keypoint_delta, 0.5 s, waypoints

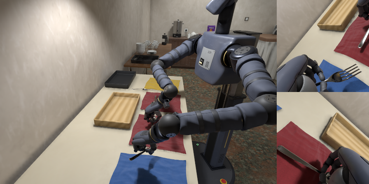R 78 575 766, 8 100 -1, -98 8 19, 0, tips 18 37 106, 19 52 108, 7 45 64, -10 42 58, -22 41 52. L 23 526 500, 0 100 0, 81 0 -58, 0, tips 19 -36 106, 19 -53 108, 7 -44 64, -10 -42 57, -22 -41 52. Base. Camera 1409, 0 44 90, 100 1 0

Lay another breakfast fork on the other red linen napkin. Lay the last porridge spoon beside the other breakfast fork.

R501503499503499498495500500t501504498i500497499m500500500r500500500l500500500 L500500501504500497496500502t501497498i500503498m500500500r500501500l500500500
